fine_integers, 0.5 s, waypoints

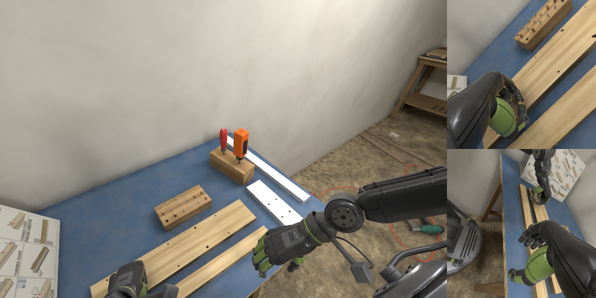R 227 -252 902, -1 5 -100, 34 94 4, 55, tips 15 12 124, 21 82 125, 4 81 125, -12 82 122, -27 84 109. L 371 54 819, 5 -4 -100, -99 12 -5, 0, tips 17 -37 106, 19 -55 108, 7 -45 63, -10 -43 56, -22 -41 51. Base. Camera 97 -41 1448, 69 -35 -63, -45 -89 0
22740,-25248,90155,-5446,-30752,-675,5470,1487,1195,12447,2064,8187,12483,369,8142,12519,-1244,8204,12184,-2735,8371,10946,37129,5359,81916,-20732,23496,-951,0,1746,-3744,10624,1884,-5479,10809,665,-4475,6315,-1025,-4264,5622,-2175,-4142,5112,0,0,0

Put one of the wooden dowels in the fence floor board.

22689,-25271,90131,-5447,-30750,-680,5491,1503,1134,12428,2071,8236,12516,368,8214,12479,-1245,8187,12182,-2804,8358,10935,37129,5359,81716,-20761,23535,-864,1053,1747,-2808,10611,1768,-6512,10721,665,-4325,6915,-1025,-4114,6022,-2175,-4092,5412,-2,1,-4
